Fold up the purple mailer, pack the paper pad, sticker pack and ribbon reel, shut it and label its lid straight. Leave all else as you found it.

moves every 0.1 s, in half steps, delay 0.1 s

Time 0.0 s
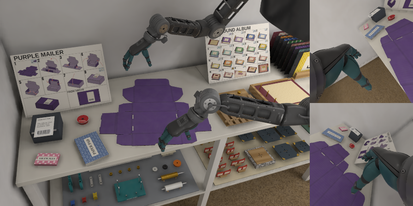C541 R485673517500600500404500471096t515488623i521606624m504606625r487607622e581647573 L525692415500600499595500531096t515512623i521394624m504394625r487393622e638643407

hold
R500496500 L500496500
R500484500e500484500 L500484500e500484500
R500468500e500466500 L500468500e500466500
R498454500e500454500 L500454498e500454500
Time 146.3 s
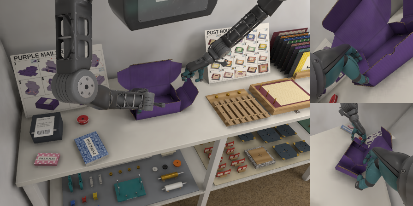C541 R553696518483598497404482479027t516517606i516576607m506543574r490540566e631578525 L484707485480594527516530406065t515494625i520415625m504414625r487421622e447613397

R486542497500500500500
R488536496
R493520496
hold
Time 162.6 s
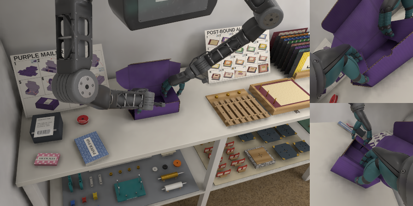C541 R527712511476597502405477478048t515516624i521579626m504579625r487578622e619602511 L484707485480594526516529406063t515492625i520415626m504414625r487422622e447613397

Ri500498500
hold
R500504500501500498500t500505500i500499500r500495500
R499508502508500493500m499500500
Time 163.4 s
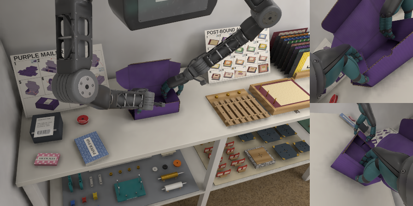C541 R527714512482598513404486477042t515521625i521578626m504579625r487573622e618603515 L484707485480594526516529406063t515492625i520415626m504414625r487422622e447613397

R499514497525504504500t500500499i500499500r500501500
R504514500523504508500t501508498i500495499m500497499r500499500
R513516498522504509500t500510498i499494499
R513514500521504511500t501510498i500494499
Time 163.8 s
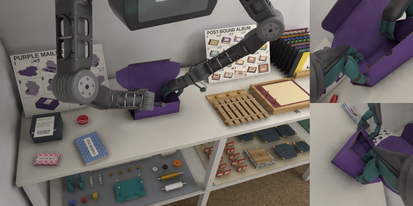C541 R528717512480593530404486477039t515524624i521577625m504578625r487573622e615605490 L484707485480594526516529406063t515492625i520415626m504414625r487422622e447613397

R510510498522504514500t501507499i500493499m500498500
R509508500520504513500t502506499i500493499m500498500r500498500
R507508499518506514500t501506499i499492499m500497500
R505506498518506514500t501507499i499492499m500497500r500498499e461508468
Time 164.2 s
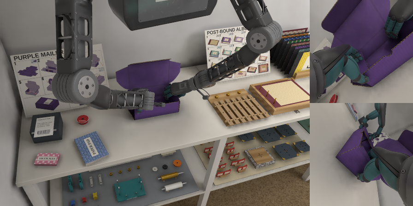C541 R530719512471585544405479478028t515531623i521573625m504575624r487571622e599606464 L484707485480594526516529406063t515492625i520415626m504414625r487422622e447613397

R504504500516506513500t501508499i499491499m500497500r500497499
R504504502513504509500t503509498i500490498m500497500e481508492
R504504502510504507500t503510498i500488498m500496500
R503504504t503512497i500488498m500495499r501497499
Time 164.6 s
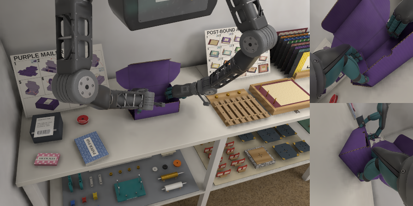C541 R530719512467578553406475478024t514533623i521572625m504572625r487570621e594608462 L484707485480594526516529406063t515492625i520415626m504414625r487422622e447613397

Rt503512497i499487498r501496499
R501502503502500501500t504513496i499487497m500495498
Rt504514495i499486496m500494498
Rt504515495i499485496r500496499
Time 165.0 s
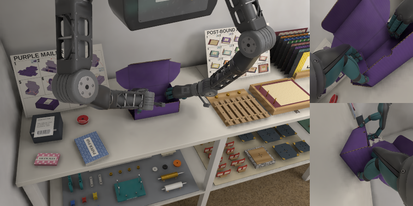C541 R530719512466577554406474478021t514535622i521570625m504570624r488570621e594608461 L484707485480594526516529406063t515492625i520415626m504414625r487422622e447613397

Rt505516495m500494499
Rt505517494i499485496r500495499
Rt505518494i499485496m500494498
Rt506520493i499484496m500493498
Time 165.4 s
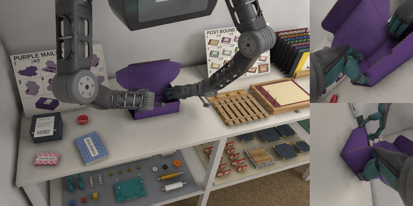C541 R530719512467577554406475478019t514535622i521569625m504569625r488569621e594608461 L484707485480594526516529406063t515492625i520415626m504414625r487422622e447613397

hold
Rt506521492i499483495r500495499
R498500504t506522491m500493497r500494499
hold
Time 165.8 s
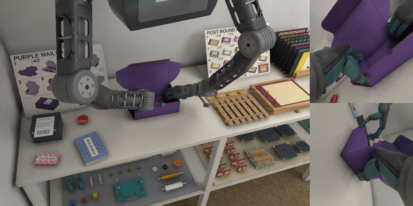C541 R531720512467577554406475478017t514536622i521567625m504569625r488569621e594608461 L484707485480594526516529406063t515492625i520415626m504414625r487422622e447613397

hold
hold
R499500502503500504500e502504505 L502512496493500501500
R499502502507502504500e497504505 L504512497492498502500
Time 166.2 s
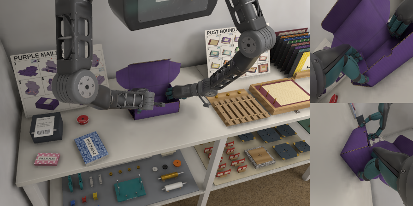C541 R531720512467577554406475478017t514536622i521567625m504568624r487568622e594608461 L484707485479594526516529406063t515492625i520415626m504414625r487422622e447613397

R499502502509502505500e492506502 L504512497492498502500
R499504502509502505500t507521492r500493498 L504512497490500502500
R499506502508502502500e492508502 L505512498490500502500
R499508502508502502500 L505514498490498502500
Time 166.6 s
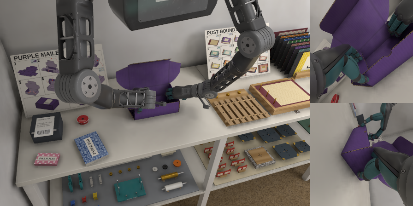C541 R530719512467574558406475479016t514535623i521566625m504567624r487568622e593608461 L485707485477595523516527405062t514492625i520415626m504414625r487422622e449613397

R499510502510502503500e492510507 L505514498490498502500t501494500i501507500
R497512501511502501500e490512506 L504514497490500502500t501493500m501505500r500501500
R497514501512500499500t504524490i499488496m500496499r501496499e488512505 Lt501492500i501508500m501506500
R498516499513500500500e482514504 L502514496t502490500i502509500
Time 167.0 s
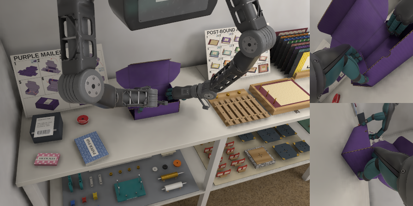C541 R531720512469573560405477480014t514536622i521563624m504566623r487566621e594608462 L485707486475595521517525405062t514492625i519415625m503415625r487422622e451613397

R498518499513500500500e478516502
R497518501516498499500i500490496r500496499e476516503
R496520500516498499500e476518503
R496522498518498500500e475520505
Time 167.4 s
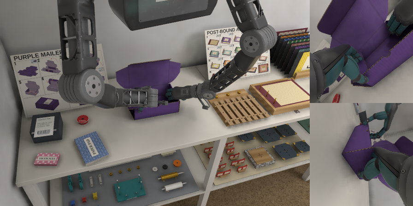C541 R531720512472573562404480480008t514537622i521558623m504563623r488564621e595607462 L485707486475594521517526405061t513492625i519415625m503416625r487423622e451613397

R496524498518498500500r500497499e476522507
R496524498518496500500
hold
hold
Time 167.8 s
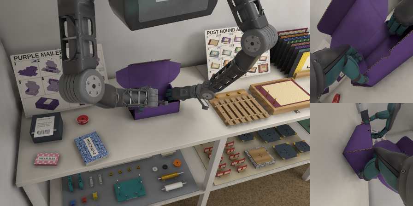C541 R531720512474573563403482481006t513538622i521557622m504563623r488563621e596607463 L485707486475594521517525405061t513492625i519415625m503416625r487423622e451613397

R496520498512498502500 L484504492497508489500i501509500
R496514498510498503500t505521491e487514507 L470496489499516481500t502496501i501503501m501500501r500495501
Re486514509 L466496482494524486500t501507501i501493501m500491501r500485501
L472500481489532494500t498515499i501484500m500485500r500481500
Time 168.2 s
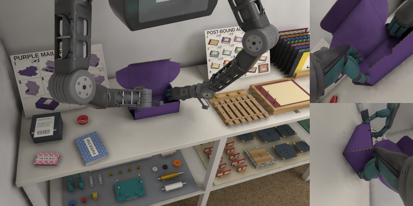C541 R531720512475574562403483481006t513539621i521557622m504563623r487564621e598607464 L483706484485596523509524403061t516491626i520416626m505415626r487417623e442611394

L470502484489548499500t499515499i501485499m499485500r500483499
Rt505523491i500492498m500496500 L464500495489564499500i501486498m500487499
L458500507492576498500i500491498m500491499
Rt505523490 L459500517497580496500i500496499
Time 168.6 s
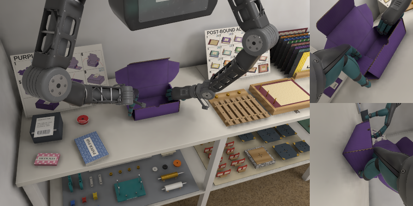C541 R531720512474573563403482481005t513540622i521558623m504562623r487565621e597607464 L477706483495598520467517407094t515506625i521397625m504397625r487400622e422608397

L465500520498568495500i500501500
L473502517498552495500i500502501m500501500
L477504513497544494500i500502501m500504501
L479504514497542494500
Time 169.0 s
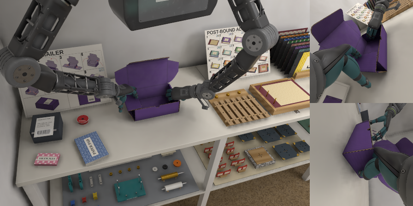C541 R531720512474573563404482480005t513540622i521558623m504562624r488565621e597607464 L473706487507598520432519429094t515506625i521398625m504396625r487400622e399606416

L478504516497540496500i500502501m500503501
L483504516497540496500m500502500
L482506517497540494500i499502500m500502500
L483506520497540494500m500502500
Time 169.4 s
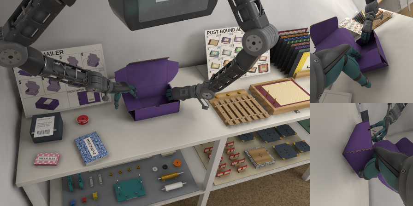C541 R531720512474573563404482480005t513540622i521558623m504562624r488565621e597607464 L470706490515598516417521448092t515506625i521399626m504399625r487400622e389603432

L485506512496530495500
Li500501500
L495504497497504501500m499502500
hold
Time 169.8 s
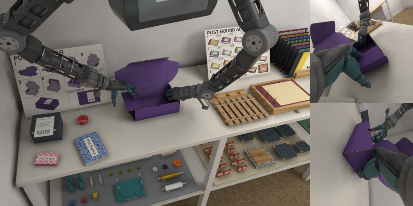C541 R531720512474573563404482480005t513540622i521558623m504562624r488565621e597607464 L469706493520597512410523463092t515506625i520400625m504399625r487400622e384600448

hold
L499504497t500499500i501502500m500504501r500501500
L502506492500500496500t500489500i501512500m500514501r500512500
L505508487501502489500t500489500
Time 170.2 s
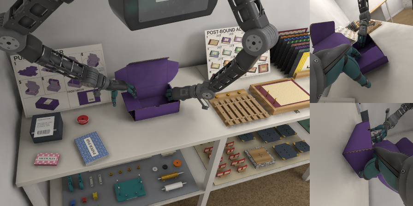C541 R531720512474573563404482480005t514540622i521558623m504562624r488565621e597607464 L469706493522597512410525464086t515504625i521404626m503401625r487403622e384600448

L507508486502502488500t500490500i500512500m501512500r500512500
L508508493503500490500t500490500i500512500m501512500r500512500
L510506498503500490500t500490500i500511500m501512500r500506500
L511506501502500492500t500491500i500505500m501512500r500505500
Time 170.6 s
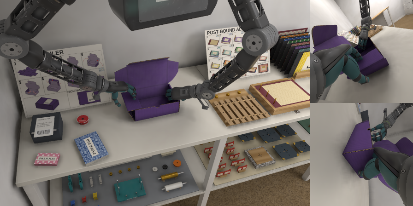C541 R531720512474573563404482480005t513540622i521558623m504562624r488565621e597607464 L472707492531594515413534465059t515489625i521417625m503414625r487419622e387603443

L511504501501500494500t500498500i500505500m501505500r500503500
L511504501t500498500m500505500
L512504504500502500500i500502500m500501500
L512506507499504502500t500490498i500506499m500503499
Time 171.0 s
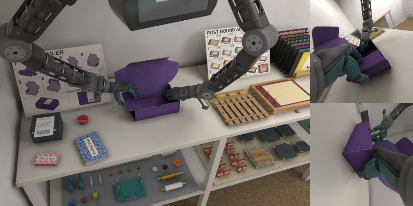C541 R531720512474573563404482480005t513540622i521558623m504562624r488565621e597607464 L475707493534593515414538466050t515486625i521422625m504419625r487421622e389605443

L514512507498502508500t501480496i500511498m500506499
L512518507498500517500t501480496i500512498m500507499
L512526504499498524500t499505501i500499501m500502501
L508530502498498526500t499510502m500502501
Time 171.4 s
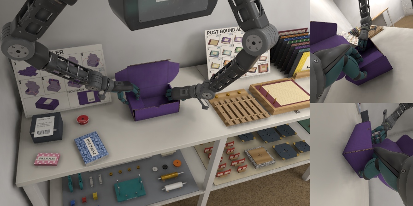C541 R531720512474573563404482480005t513540622i521558623m504562624r488565621e597607464 L478708494529595514411532466038t516475623i521423625m504420625r487422622e389606446

L501526498499498520500t499513502m500503501
Lt500506500m500504501
Lt500500499m500505501
Li500503500m500506501
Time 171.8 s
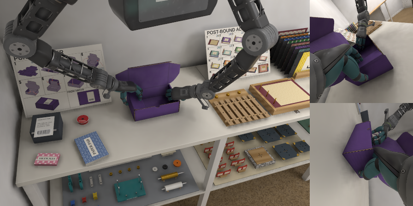C541 R531720512474573563404482480005t513540622i521558623m504562624r488565621e597607464 L479709495522596515410526466052t515486625i521420626m504419625r487422622e390606450

L488522496497498505500t500498500
L487512495498498499500m500507501
L485500494499500493500
L482490495499502484500i500504499m500508500
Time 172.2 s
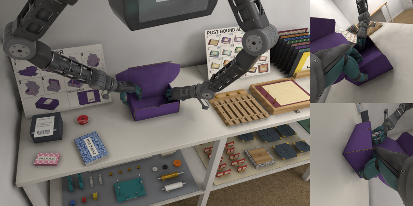C541 R531720512474573563404482480005t513540622i521558623m504562624r488565621e597607464 L478709495526595516411530466048t515484624i521422626m504421626r487422622e390606447

L484484496501502478500m501507500e503502465
L485482494502502474500i500499500m501503500
L487486495503502477500m500501500
L489492499503500486500
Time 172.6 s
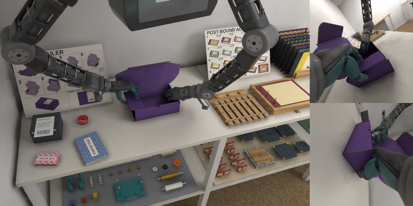C541 R531720512473573563404482480005t513540622i521558623m504562624r488565621e598607464 L476706494540590516416544468046t515486625i521423625m505427626r487422622e390607442

L496498500t500498500m500499500
R500514500 Lm500498500
Lm500498500
Lt500498500m500497499
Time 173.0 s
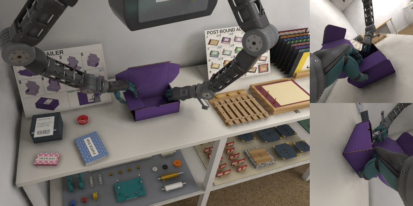C541 R531720512473573563404482480005t513540622i521558623m504562624r488566621e598607464 L475705494544588517418547469046t515485625i521422626m504425626r487422622e391607440

hold
Lm500498499
L499502497t500498499m500498500
hold
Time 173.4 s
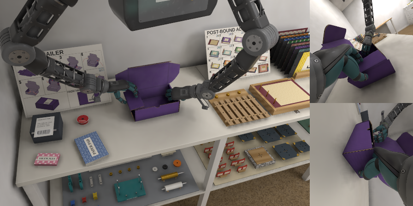C541 R531720512473573563404482480005t513540622i521558623m504562624r488566621e598607464 L475705494544588517418547468046t515484625i521422626m504423625r487422622e391607440

hold
hold
L501506498497500505500t501500500m499500501
L504510500494500511500
L506512501494500515500t500501501
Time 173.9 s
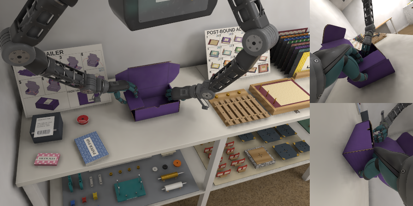C541 R531720512473573563404482480005t513540622i521558623m504562624r488566621e598607464 L476705494543589517417546468046t515483624i521422626m504421625r487422622e391607440

Rr500496499 L504514500498500517500
L506518501497498519500
L508520502495498522500
L508520502499498524500m501500500
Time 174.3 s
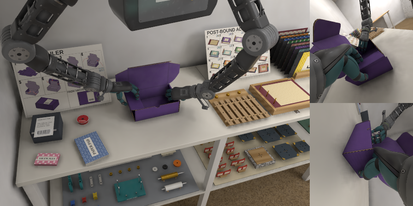C541 R531720512473573563404482480005t513540622i521558623m504562624r487566621e598607464 L477709494532594514413535466047t515484625i521422626m503422626r487422622e390607444

L503524499499498522500
L500522496499498515500m501503501
L496522495
Lt500495499i500502500m500500501r500504500
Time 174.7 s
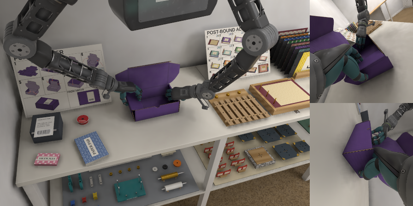C541 R531720512473573563404482480005t513540622i521558623m504562624r487566621e597607464 L479710495521597515410525465050t515485625i521421625m504420624r487422622e390606450

Lt500491499i500504500m500501501
L494520494
L500514496495500504500
L506510497496500503500
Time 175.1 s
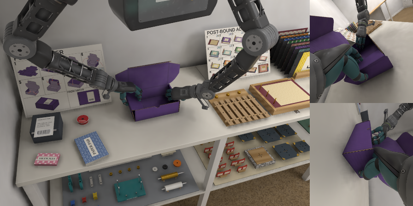C541 R531720512473573563404482480005t513540622i521558623m504562624r487566621e598607464 L478710495521597515410525465049t515483624i521420625m504419624r487424622e390606450

L508512498
L508514498500500504500
L504510497500500504500t502492499i500505499m500502500r500502500
L501508498t501495500
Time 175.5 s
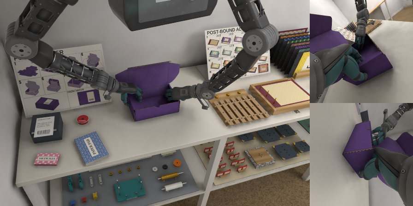C541 R531720512473573563404482480005t513540622i521558623m504562624r487566621e598607464 L480711495520597515409524465044t514481624i521422626m504421625r487425622e391607451

L501506498499500502500t501498500i500503500m500501500
Lt501499500i500501500
Lt501499500m500499500
Lt501500500
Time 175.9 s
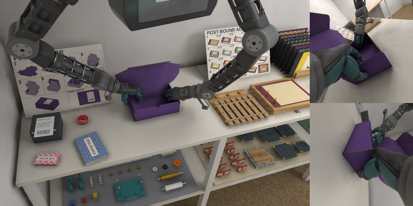C541 R531720512473573563404482480005t513540622i521558623m504562624r487566621e598607464 L480712495518597515409522465042t515480624i521424625m504422625r487427622e391608452

L498502499499500502500t502497500i500501500
L499508502502500510500t502487498i500506500m500503500r500501499
L498514504507498517500t502486497i500507499m500504499
L499516502512498520500t501486497i499509499m500505499r500502500
L502514501516498517500t500487497i499508498m500505499
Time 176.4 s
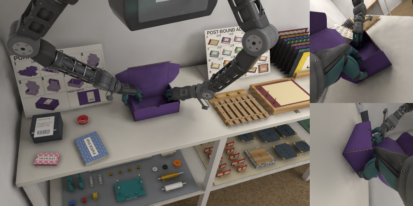C541 R531720512473573563404482480005t513540622i521558623m504562624r487566621e598607464 L479714495512598516408517465036t516476624i521427625m504424625r487428621e391608454

L503514499520498513500t500487498i499507499
L501516498522496509500t501485497i500506499m500503500r500502500
L501516498524496506500t501484497m500503500r500503499
L502514501525498504500t502483496i500505500m500503500
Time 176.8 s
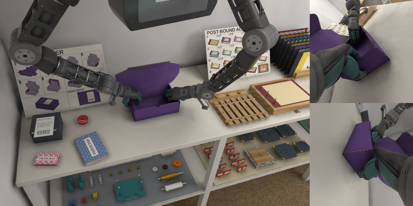C541 R531720512473573563404482480005t513540622i521558623m504562624r487566621e598607464 L478716495501596529407512464026t515473623i520434624m504429624r487429622e395611444

L504512502524498501500t502482495i500505499r500503500
L504512505521498500500i500507499m500502500
L501512503519498499500t503481494i500507498
L499512502521498500500t503480494i500507498m500501499r500503499
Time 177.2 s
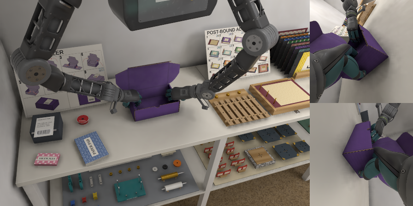C541 R531720512473573562404482480005t513540622i521558623m504562624r487566621e598607464 L478717495499589545408517465023t514471623i521435624m504432624r487433621e413616416

L498514499521496500500t503480494m500501499r500502500
L498514499522494498500t504480494i500508498
L500512500522494498500t505480494m500501500r500499500
L502512501519496499500t505480494i500509498r500498500
